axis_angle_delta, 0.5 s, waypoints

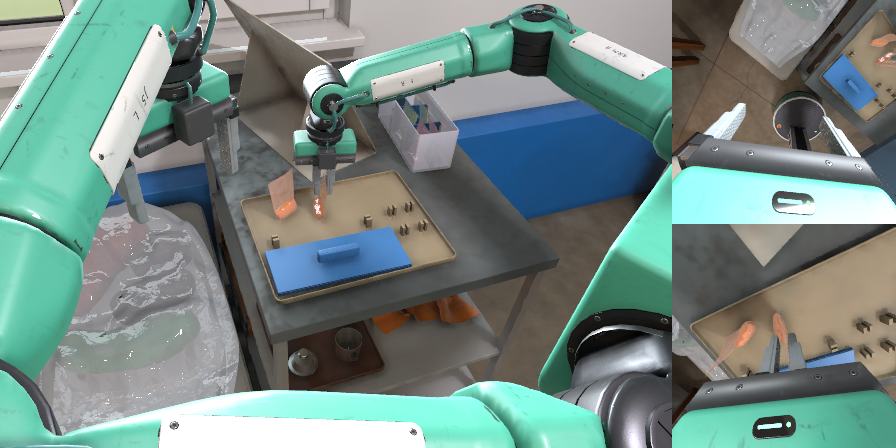R 667 -105 866, 0 0 -100, -65 -76 0, 13. L 539 268 1159, 0 0 -100, 0 -100 0, 110. Base. Camera 127 510 1530, 46 -57 -68, -75 -66 5

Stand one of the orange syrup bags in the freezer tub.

right position: 0.0 -0.1 -1.1; rotation: 0.41 -0.91 -0.03 0.2; gripper: 0.7
left position: 0.0 0.0 0.0; rotation: 0.40 -0.92 -0.01 0.1
base: 0.0 0.0 0.0
